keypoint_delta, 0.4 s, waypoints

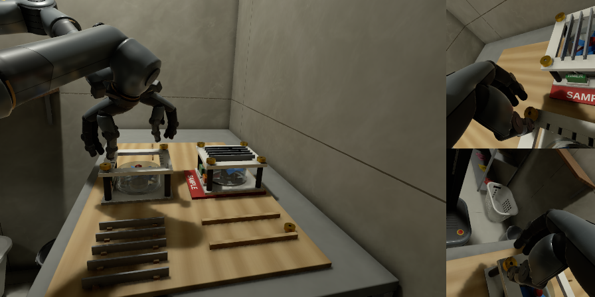R -261 206 559, 1 100 1, -87 0 49, 30, tips 17 24 124, 26 70 125, 6 70 124, -13 40 67. L -161 208 735, 1 100 0, -49 1 -87, 30, tips 17 -23 124, 26 -70 125, 6 -70 125, -13 -40 66. Base. Camera 1171, 2 31 95, 100 -7 0

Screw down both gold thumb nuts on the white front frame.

R502520503495500501503500497t500500500i500499500m500499500r500500500 L502519502499500503495501495t500499500i500500500m500500500r500500500 B500500500
